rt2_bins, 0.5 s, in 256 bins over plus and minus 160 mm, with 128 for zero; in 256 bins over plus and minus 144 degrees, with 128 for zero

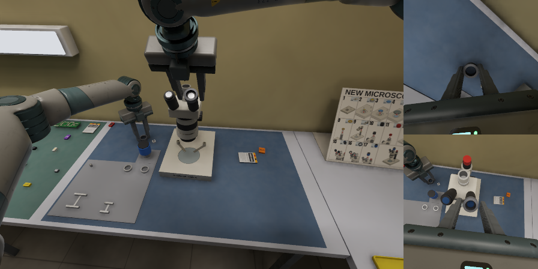R 563 75 348, 50 -2 -86, -2 -100 1, 47. L 746 342 10, 0 0 -100, 71 -71 0, 36. Base. Camera 140 9 579, 75 7 -66, 9 -100 0

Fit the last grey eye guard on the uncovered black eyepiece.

0 101 92 149 128 130 128 161 101 124 199 131 126 123 203 128 128 128
